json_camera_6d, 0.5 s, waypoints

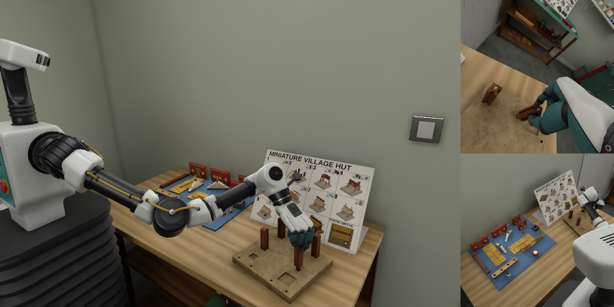R 205 273 856, 4 94 34, 63 24 -74, 7, tips 15 31 124, 15 61 125, 7 45 64, -10 42 58, -21 41 53. Base. Camera 665, -5 -94 -33
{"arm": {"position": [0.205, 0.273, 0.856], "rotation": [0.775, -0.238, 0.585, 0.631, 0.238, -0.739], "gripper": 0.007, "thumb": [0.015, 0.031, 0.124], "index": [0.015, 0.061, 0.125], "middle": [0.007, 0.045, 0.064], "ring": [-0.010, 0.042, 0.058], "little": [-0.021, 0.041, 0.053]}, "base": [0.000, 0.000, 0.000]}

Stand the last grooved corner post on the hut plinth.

{"arm": {"position": [0.207, 0.275, 0.858], "rotation": [0.775, -0.233, 0.587, 0.630, 0.232, -0.741], "gripper": 0.000, "thumb": [0.015, 0.039, 0.122], "index": [0.016, 0.054, 0.123], "middle": [0.006, 0.044, 0.064], "ring": [-0.010, 0.042, 0.058], "little": [-0.021, 0.041, 0.053]}, "base": [0.000, 0.000, 0.000]}
